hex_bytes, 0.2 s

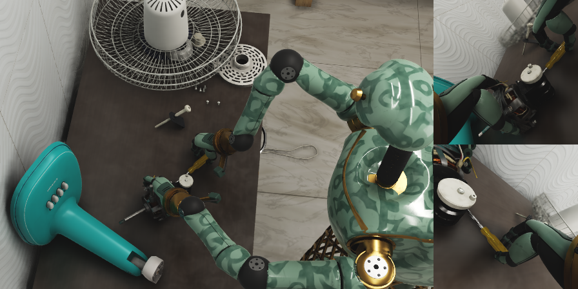R 15 1603 894, -1 100 -2, -77 0 64, 13, tips 13 25 104, 18 51 105, 3 50 105. L -87 1567 762, -14 98 11, 61 18 -77, 71, tips 3 0 103, 19 -84 106, 4 -81 105. Camera 1615, 3 86 50, 100 -3 0

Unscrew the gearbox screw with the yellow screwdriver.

800800800800800800FFF8008008008017E77FD7FF7E57FA8008008008008008004E8800800800800800800800800800
